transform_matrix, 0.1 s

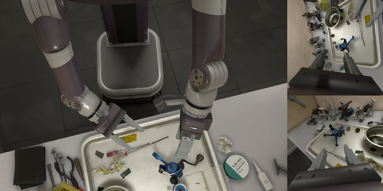R 609 16 121, 51 70 -51, 78 -62 -8, 56. L 661 146 247, 53 -21 -82, -81 18 -56, 56. Camera 766 40 951, -34 2 -94, 7 100 0
right matrix: 0.369 0.779 0.506 0.609 0.356 -0.622 0.697 0.016 0.858 -0.077 -0.507 0.121; gripper: 0.056
left matrix: -0.265 -0.807 0.528 0.661 -0.961 0.180 -0.208 0.146 0.072 -0.563 -0.823 0.247; gripper: 0.056

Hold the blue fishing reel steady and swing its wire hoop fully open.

done
